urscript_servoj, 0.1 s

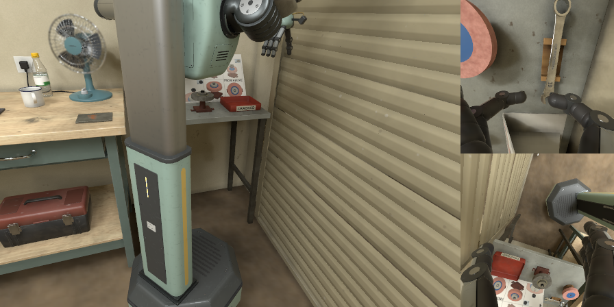R joints -29 142 56 131 -65 40 8, 384 -175 1216, -1 0 -100, -99 16 1, 126, tips 0 -75 145, 23 74 147, 0 74 147, -23 74 147. L joints 100 83 -115 87 -75 1 -33, 418 594 947, 0 1 -100, 61 79 0, 28, tips 0 24 129, 23 -102 129, 0 -22 130, -23 -103 129. Torso joints 819. Base. Camera -644 -625 1326, 75 47 -46, 56 -83 6
servoj([-0.5065, 2.4863, 0.9837, 2.2901, -1.1330, 0.7020, 0.1361]) # right
rq_move(0) # right
set_thumb([0.000, -0.075, 0.145]) # right
set_index([0.023, 0.074, 0.147]) # right
set_middle([0.000, 0.074, 0.147]) # right
set_ring([-0.023, 0.074, 0.147]) # right
servoj([1.7381, 1.4421, -2.0080, 1.5253, -1.3034, 0.0241, -0.5727]) # left
rq_move(199) # left
set_thumb([0.000, 0.024, 0.129]) # left
set_index([0.023, -0.102, 0.129]) # left
set_middle([0.000, -0.022, 0.130]) # left
set_ring([-0.023, -0.103, 0.129]) # left
set_torso([0.819])
set_base([0.000, 0.000, 0.0000])

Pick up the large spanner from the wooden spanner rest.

servoj([-0.5056, 2.4852, 0.9841, 2.2915, -1.1331, 0.7020, 0.1367]) # right
servoj([1.7379, 1.4419, -2.0082, 1.5246, -1.3042, 0.0254, -0.5733]) # left
rq_move(193) # left
set_thumb([0.000, 0.026, 0.132]) # left
set_index([0.023, -0.100, 0.131]) # left
set_middle([0.000, -0.025, 0.133]) # left
set_ring([-0.023, -0.101, 0.131]) # left
set_base([0.000, 0.000, 0.0006])
